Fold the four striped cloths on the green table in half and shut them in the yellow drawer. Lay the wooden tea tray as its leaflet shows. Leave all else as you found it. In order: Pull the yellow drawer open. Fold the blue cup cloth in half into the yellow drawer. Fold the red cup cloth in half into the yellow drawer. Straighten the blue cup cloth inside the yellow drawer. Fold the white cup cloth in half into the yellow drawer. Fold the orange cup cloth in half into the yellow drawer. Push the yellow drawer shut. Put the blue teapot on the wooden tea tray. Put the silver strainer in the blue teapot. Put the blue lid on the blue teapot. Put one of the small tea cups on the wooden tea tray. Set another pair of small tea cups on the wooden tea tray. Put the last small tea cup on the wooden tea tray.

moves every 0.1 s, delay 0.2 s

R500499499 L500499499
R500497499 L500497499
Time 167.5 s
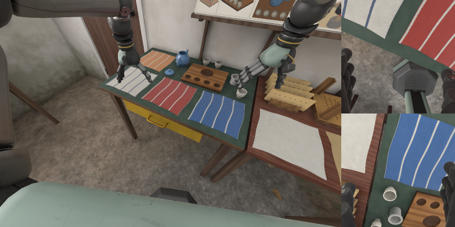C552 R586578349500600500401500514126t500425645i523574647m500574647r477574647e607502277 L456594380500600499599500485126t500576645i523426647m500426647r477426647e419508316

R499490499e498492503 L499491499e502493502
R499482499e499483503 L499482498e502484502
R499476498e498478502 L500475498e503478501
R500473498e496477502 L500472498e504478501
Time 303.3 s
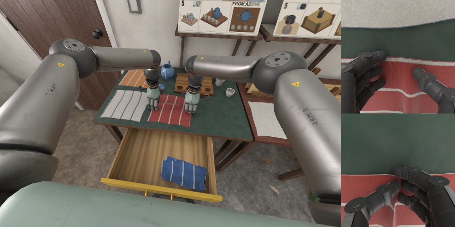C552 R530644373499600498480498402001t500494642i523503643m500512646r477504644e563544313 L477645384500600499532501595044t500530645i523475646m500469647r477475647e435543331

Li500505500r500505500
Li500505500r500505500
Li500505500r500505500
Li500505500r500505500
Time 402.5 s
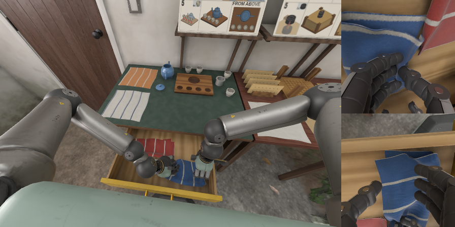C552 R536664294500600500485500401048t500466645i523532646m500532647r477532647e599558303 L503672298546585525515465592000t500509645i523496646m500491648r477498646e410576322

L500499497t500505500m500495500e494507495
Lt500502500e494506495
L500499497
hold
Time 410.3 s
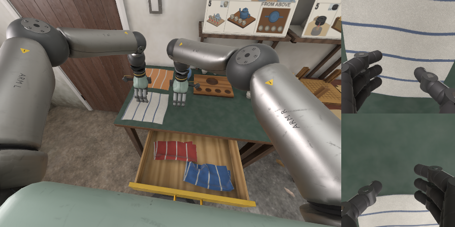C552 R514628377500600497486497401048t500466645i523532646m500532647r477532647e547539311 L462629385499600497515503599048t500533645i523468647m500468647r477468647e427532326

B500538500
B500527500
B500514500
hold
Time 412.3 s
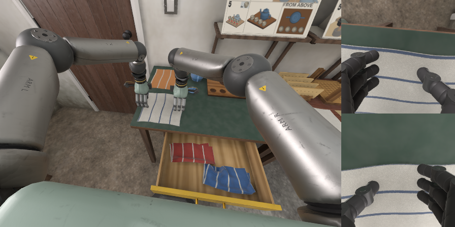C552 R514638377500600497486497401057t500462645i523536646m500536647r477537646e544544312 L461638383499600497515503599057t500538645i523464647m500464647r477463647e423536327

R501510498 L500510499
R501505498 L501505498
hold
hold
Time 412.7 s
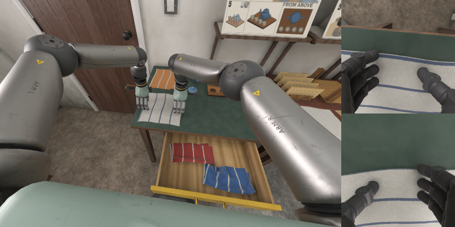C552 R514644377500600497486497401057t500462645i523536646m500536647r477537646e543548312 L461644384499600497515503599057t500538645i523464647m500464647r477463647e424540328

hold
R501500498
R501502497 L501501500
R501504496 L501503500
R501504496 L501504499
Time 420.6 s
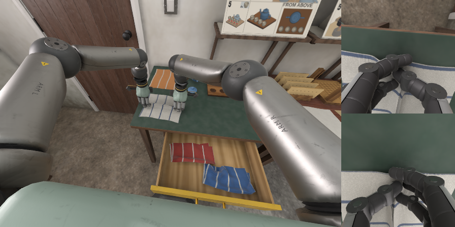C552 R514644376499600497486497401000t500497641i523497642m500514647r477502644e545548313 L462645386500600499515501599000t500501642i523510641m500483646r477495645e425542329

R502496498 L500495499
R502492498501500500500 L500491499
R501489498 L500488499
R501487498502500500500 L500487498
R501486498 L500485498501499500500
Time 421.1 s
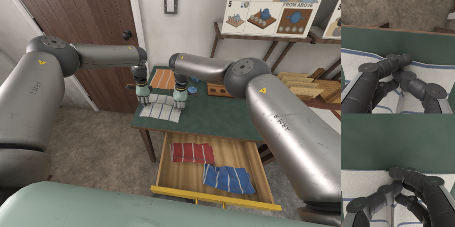C552 R514642376500600498486498401000t500497641i523497642m500514647r477500643e546547312 L462643386500600500515500599000t500501642i523510641m500483646r477496645e425540328

R502485498 L501484498
R502484498501501500500 L501484498
R502484499 L500484497
R502484499 L500482496
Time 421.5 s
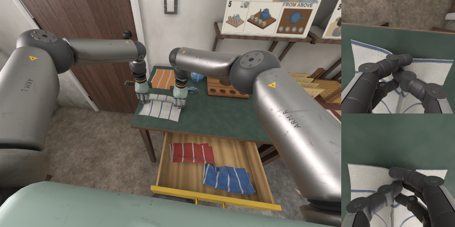C552 R514636376500600500486500401000t500497641i523497642m500514647r477500643e548543312 L462637386500600501514499599000t500501642i523510641m500483646r477496645e423537327

R501483499 L500482495m500511497
R501483499 L500482495
R501483499 L501483495
R502484498 L501483495
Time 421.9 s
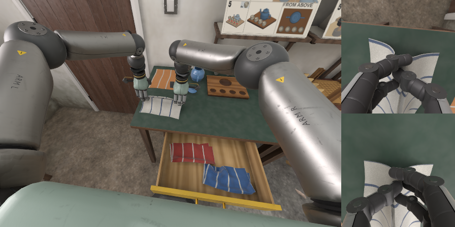C552 R514629376500600500485500401000t500497641i523497642m500514647r477500643e549539312 L462629385500600501514499599000t500500642i523510641m500483646r477496645e422533326

R502484497 L502483496
R503485497 L502484496
R504486496 L503485496
R504487495 L503486496
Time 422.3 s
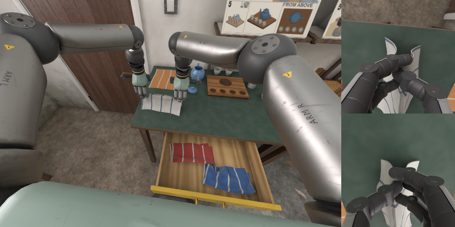C552 R514622376500600500485500401000t500497641i523497642m500514647r477500643e549534311 L462622384500600500514500599000t500500642i523510641m500483646r477497645e420529325

R504487496 L502487496
R503489496 L502488496
R503491496 L502490497
R502494496e496495499 L502494497
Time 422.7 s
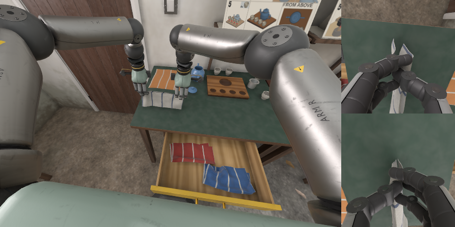C552 R515617375500600500485500401000t500497641i523497642m500514647r477500643e551531311 L463617383500600501514499599000t500500642i523510641m500483646r477497645e420526324

L501497498
hold
hold
hold
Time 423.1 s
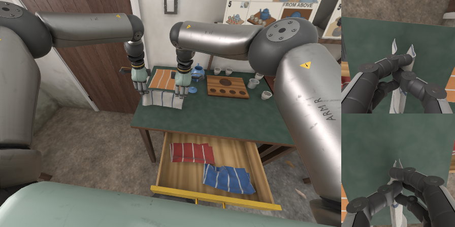C552 R515615375500600500485500401000t500497641i523497642m500514647r477500643e552528310 L463615382500600500514500599000t500500642i523510641m500483646r477497645e420525324

hold
hold
hold
hold
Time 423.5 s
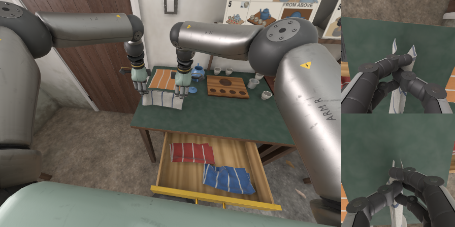C552 R515615375500600500485500401000t500497641i523497642m500514647r477500643e552528310 L463615382500600500514500599000t500500642i523510641m500483646r477497645e420525323

hold
hold
hold
hold
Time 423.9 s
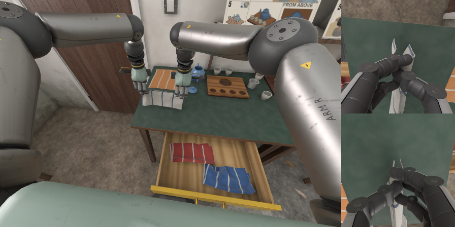C552 R515615375500600500485500401000t500497641i523497642m500514647r477500643e552528310 L463615382500600500514500599000t500500642i523510641m500483646r477497645e420525324

hold
hold
hold
hold
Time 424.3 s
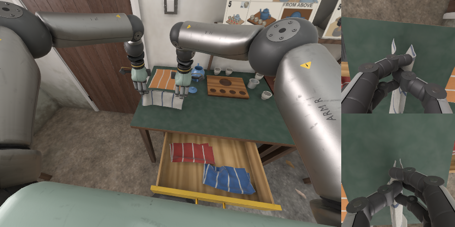C552 R515615375500600500485500401000t500497641i523497642m500514647r477500643e552528310 L463615382500600500514500599000t500500642i523510641m500483646r477497645e420525324

hold
hold
hold
hold
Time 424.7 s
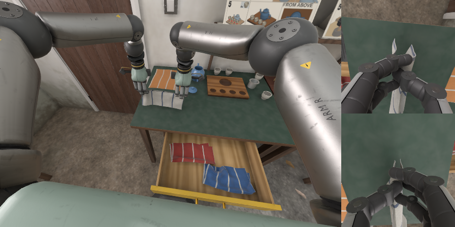C552 R515615375500600500485500401000t500497641i523497642m500514647r477500643e552528310 L463615382500600500514500599000t500500642i523510641m500483646r477497645e420525324

R506499495 L505498495
R510498491 L509498491
R512497489500500500500 L511497489
R511498488 L511497489
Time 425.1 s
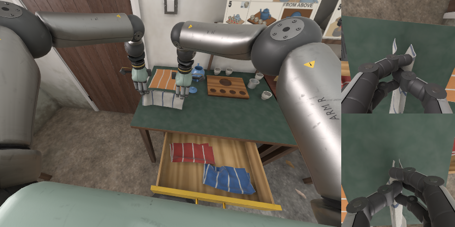C552 R517615374500600500485500401000t500497641i523497642m500514647r477500643e553528310 L464615381500600500514500599000t500500642i523510641m500483646r477497645e420524323

R511498489e513494498 L511498489e505496500
R511498489e512491497 L511499489e507493499
R512498487e514492497 L511498488e508492499
R513498486 L512498487e507494500
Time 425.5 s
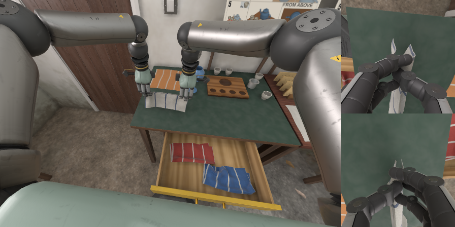C552 R521614370500600500485500401000t500497641i523497642m500514647r477500643e561525309 L469614377500600501514499599000t500500642i523510641m500483646r477497645e420523323

R513498487500500500500 L513498487
R513499487 L513499487
R513499486 L512499486
R512498486 L512498486499500500500
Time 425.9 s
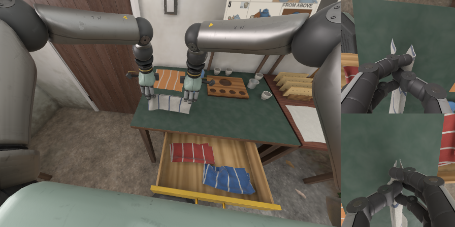C552 R526614364500600500485500401000t500497641i523497642m500514647r477500643e569521307 L474614372500600501514499599000t500500642i523510641m500483646r477497645e421520322

R513498485 L513498485
R514499485 L514499485
R514499485 L513499485
R513499484 L513499484
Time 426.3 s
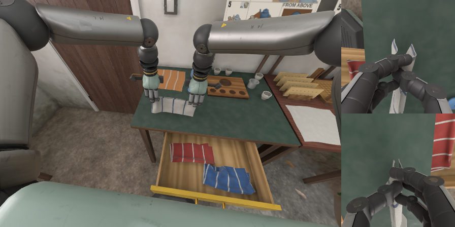C552 R531614358500600500485500401000t500497641i523497642m500514647r477500643e577520305 L479614366500600500514500599000t500500642i523510641m500483646r477497645e423520323

R513499484 L513499484
R513499484 L513500483
R514499483 L513499483
R514500483 L513499483
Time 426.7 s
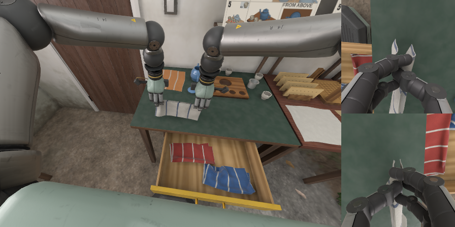C552 R537614352500600500485500401000t500497641i523497642m500514647r477500643e585519302 L485614359500600500514500599000t500500641i523510641m500483646r477497645e424520323

R514500481501500499500 L514500481501500500500
R515501480502500499500 L515502480502500499500
R516503478502499500500 L516503478502500499500
R516505477502500500500 L516505477502500500500
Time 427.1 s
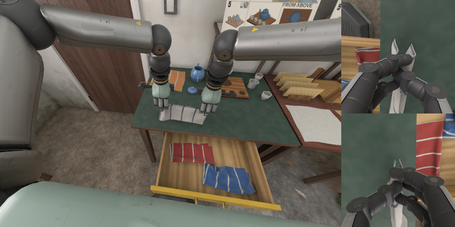C552 R542614344501600501486502401000t500497641i523497642m500514647r477500643e593518298 L491614352500600501514499599000t500500641i523510641m500483646r477498645e426520323

R517506477502500500500 L516507477502500500500e512500502
R516507477502500500500 L516508477503500499500
R515509478502500499500e517502488 L515509478
R513510480502500499500 L512510479502500500500
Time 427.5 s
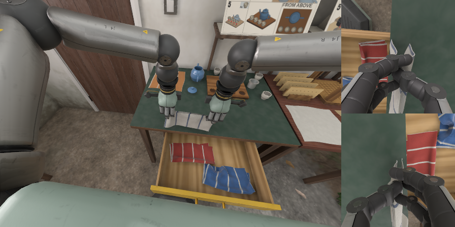C552 R549617335500600505486505401000t500497641i523497642m500514647r477500643e604519292 L498617342500600504514496599000t500500641i523510641m500483646r477498644e429520324

R511510482502500499500 L510511482502500500500
R509511484502500500500 L508512485502500499500
R506512488502500500500 L505513489503500499500
R503513492503500500500 L502513492504500500500
